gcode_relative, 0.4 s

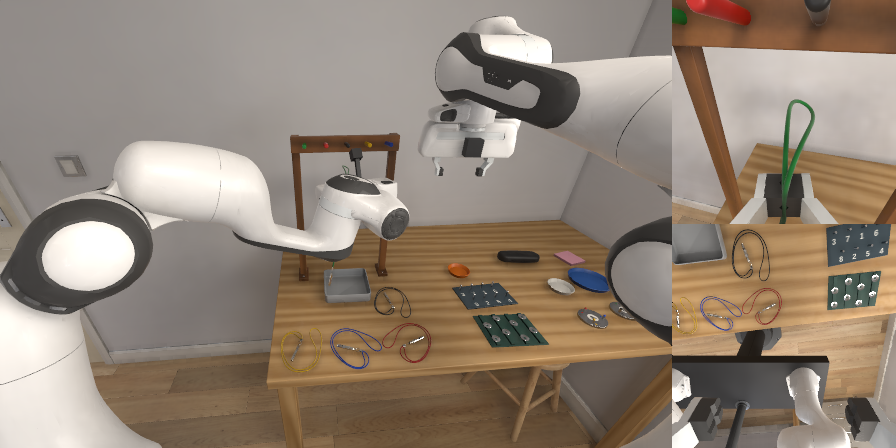R 579 -255 482, 0 0 -100, 0 -100 0, 80. L 682 6 408, 94 35 -6, 35 -94 0, 2. Camera -73 4 692, 88 4 -48, 4 -100 0

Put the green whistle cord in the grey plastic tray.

T2 G91 G1 X16.3 Y-8.1 Z-17.1 A-0.6 B1.9 C0.1 S0.3
